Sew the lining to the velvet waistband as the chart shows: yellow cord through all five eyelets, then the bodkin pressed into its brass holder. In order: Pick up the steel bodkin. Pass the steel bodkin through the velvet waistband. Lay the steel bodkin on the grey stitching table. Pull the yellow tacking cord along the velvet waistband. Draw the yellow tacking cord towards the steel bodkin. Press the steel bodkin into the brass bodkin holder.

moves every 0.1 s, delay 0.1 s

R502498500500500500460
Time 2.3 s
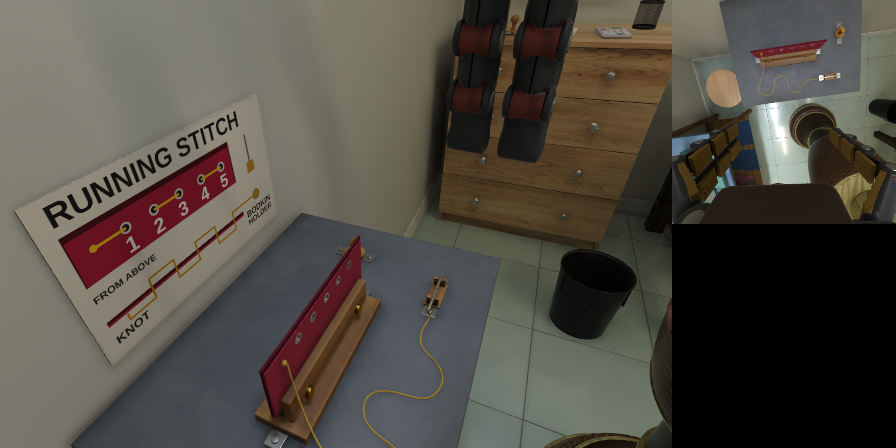C535 R528521313500600500553500585132e626415325

R502501502500502500460
R502505505500504500460
R503514511500510500500
R503524516500515500460
R504536523500522500460
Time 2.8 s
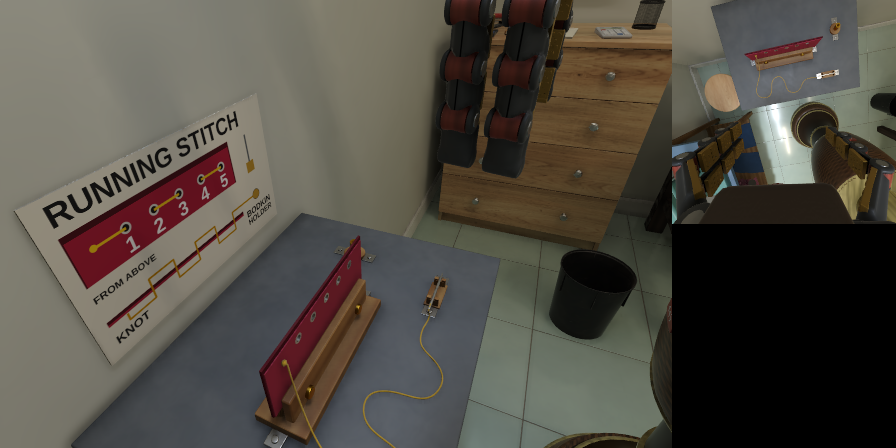C535 R528526317500600500563500578116e624416325

R505545530500528501460
R506551534500533501460
R506554536501535501462
R506555537501536500500
R506556537501536500500
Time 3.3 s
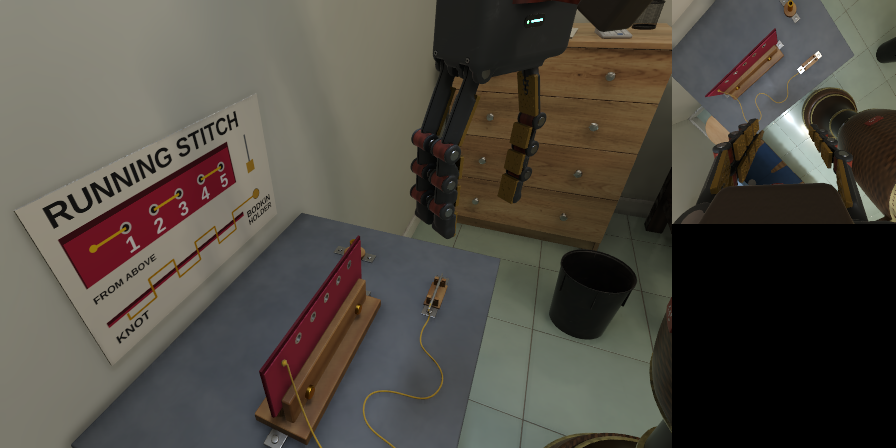C535 R529550332500600500592500538074e616419328

R506556537500536501500
R506557537501536501500
R506556537501535501500
R505555536501532501500
R505551532501526501500
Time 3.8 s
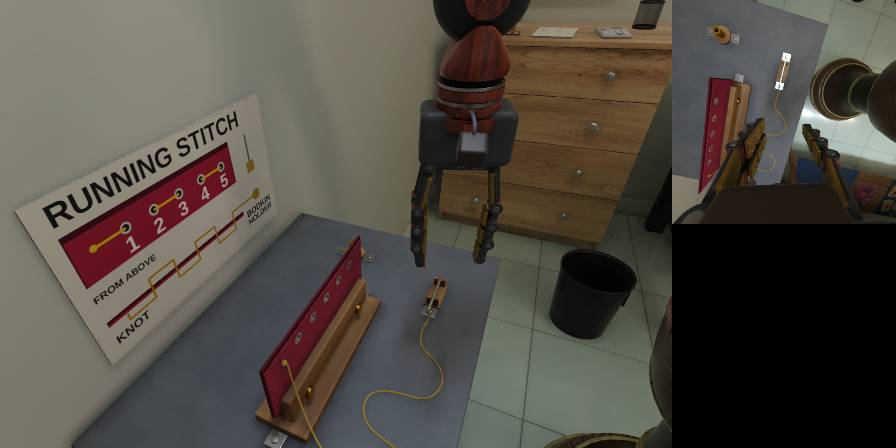C535 R531581352501600499596499473060e597432339

R505547528501518501500
R504539522501511501500
R503532517501505501500
R502522512
R502515508501500501500
